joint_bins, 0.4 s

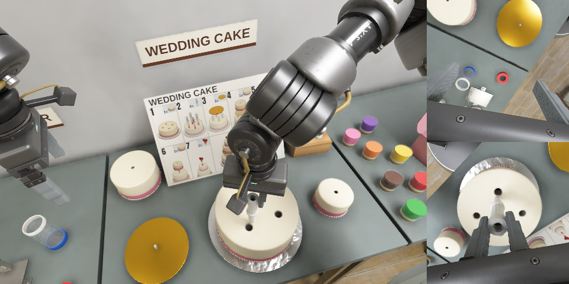R joints 127 5 -101 120 -65 28 71, 379 -27 230, 0 -1 -100, 69 72 0, 24. L joints 142 17 -143 81 -68 54 47, 567 281 353, 0 0 -100, -100 7 0, 110. Torso joints 725. Base. Camera 189 139 704, 60 -29 -75, -51 -86 -8

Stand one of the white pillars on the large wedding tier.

126 122 129 128 128 125 134 3 128 129 128 128 128 128 128 255 128 128 128 128
